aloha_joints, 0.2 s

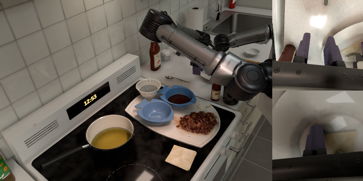R joints 89 -5 -107 69 -99 65 59, 576 138 934, 27 10 -96, 34 -94 0, 0. L joints -56 134 41 118 -78 60 114, 454 261 1003, 0 0 -100, 82 -57 0, 30. Torso joints 421. Base. Camera -595 606 1677, 81 -1 -58, -9 -99 -10
[-0.975, 2.341, 0.712, 2.062, -1.369, 1.039, 1.991, 0.32, 1.560, -0.089, -1.865, 1.206, -1.735, 1.132, 1.025, 0.00, 0.421, 0.000, 0.000, 0.000]

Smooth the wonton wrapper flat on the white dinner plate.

[-0.974, 2.340, 0.712, 2.063, -1.369, 1.039, 1.991, 0.32, 1.561, -0.090, -1.864, 1.205, -1.736, 1.132, 1.026, 0.00, 0.421, 0.000, 0.000, 0.000]
